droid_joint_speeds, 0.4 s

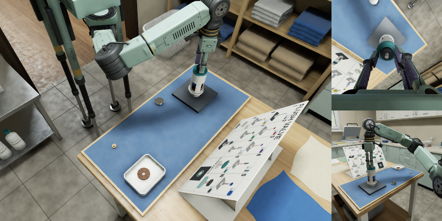R joints 28 107 -65 96 -69 112 -154, 652 184 196, 0 0 -100, -77 64 0, 42. Torso joints 619. Base. Camera 1074 -384 804, -44 41 -80, 64 77 5

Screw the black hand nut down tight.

[0.07, 0.14, -0.12, 0.01, 0.12, -0.15, 0.93, 0.99, 0.000, 0.000, 0.000, 0.000]
